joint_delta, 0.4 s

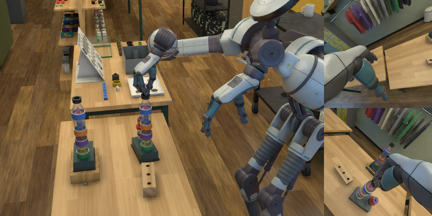R joints 91 52 -49 126 56 -96 57, 656 -175 360, 1 3 -100, 100 5 1, 0, tips 21 50 152, 33 61 154, 8 62 153. L joints 102 75 -44 110 77 -89 30, 658 459 504, 1 0 -100, -100 0 -1, 119, tips 22 14 152, 30 -130 154, 6 -130 154. Torso joints 450. Base. Camera 1311 1374 1123, -38 -81 -45, -90 43 -1

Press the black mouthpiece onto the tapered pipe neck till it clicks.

R484504490499486513498500t501507499i500498499m500498500 L503493499495497496499500 T499 B500500500
